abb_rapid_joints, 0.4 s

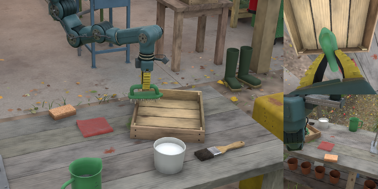R joints -122 38 59 11 0 -109 138, -229 485 154, 1 0 -100, 29 96 0, 21. Torso joints 191. Base. Camera 496 2033 983, -37 -81 -45, -91 41 2
MoveAbsJ [-121.9,38.3,58.6,11.2,-0.4,-108.6,138.3], vmax, fine, tool0;
g_MoveTo 21.1;
Set_torso [190.8];
Set_base [0.0,0.0,0.0];

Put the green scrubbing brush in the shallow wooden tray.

MoveAbsJ [-129.1,55.2,36.4,7.5,-0.1,-99.1,141.5], vmax, fine, tool0;
g_MoveTo 6.4;
